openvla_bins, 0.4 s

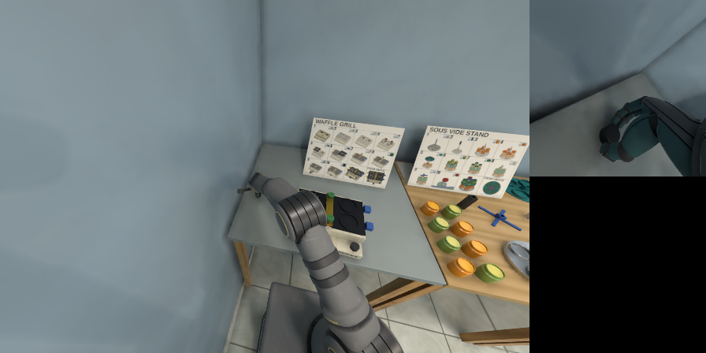R -33 80 870, 0 71 71, 3 -71 71, 35, tips 12 16 104, 20 62 105, 5 64 105. Base. Camera 694, 0 -70 -71

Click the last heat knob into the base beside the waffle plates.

128 128 128 128 128 128 35 128 132 128 128 124 128 128 123 128 128 128 128
